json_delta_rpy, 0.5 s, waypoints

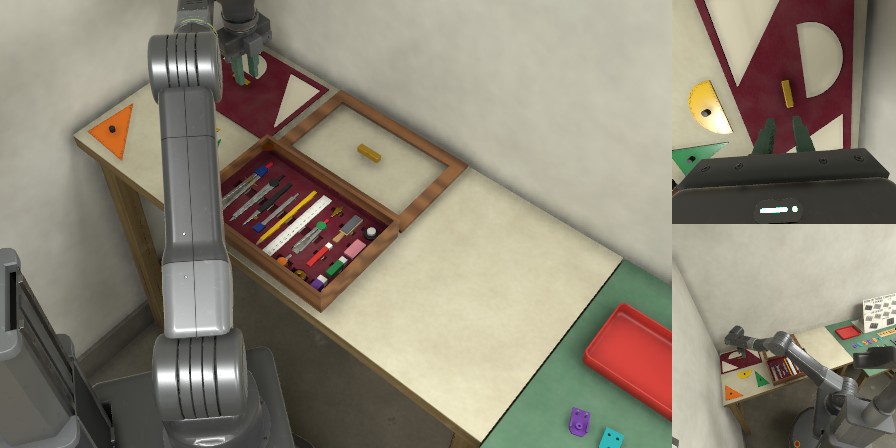R 244 706 60, 0 -1 -100, 88 47 0, 25. Base. Camera 109 -518 1148, 16 59 -79, 97 -25 0

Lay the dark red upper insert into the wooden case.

{"arm": {"position": {"x": -8.9, "y": 35.1, "z": -14.5}, "rotation": {"roll": 0.5, "pitch": -0.2, "yaw": 7.3}}, "base": {"forward": -0.2, "left": 0.0, "turn_left": 0.0}}
